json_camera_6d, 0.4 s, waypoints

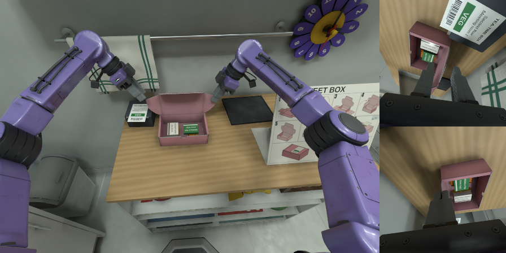R 104 -119 680, -43 59 68, 6 78 -63, 2. L -189 -125 628, 51 55 66, -20 -67 71, 33. Base. Camera 1442, 0 -65 -76
{"right": {"position": [0.104, -0.119, 0.680], "rotation": [0.899, 0.230, 0.373, 0.061, 0.776, -0.627], "gripper": 0.002}, "left": {"position": [-0.189, -0.125, 0.628], "rotation": [-0.839, 0.494, 0.230, -0.202, -0.674, 0.711], "gripper": 0.033}, "base": [0.000, 0.000, 0.000]}

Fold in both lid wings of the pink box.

{"right": {"position": [0.104, -0.118, 0.680], "rotation": [0.898, 0.236, 0.373, 0.061, 0.771, -0.634], "gripper": 0.000}, "left": {"position": [-0.172, -0.109, 0.663], "rotation": [-0.898, 0.316, 0.307, -0.076, -0.798, 0.598], "gripper": 0.033}, "base": [0.000, 0.000, -0.001]}
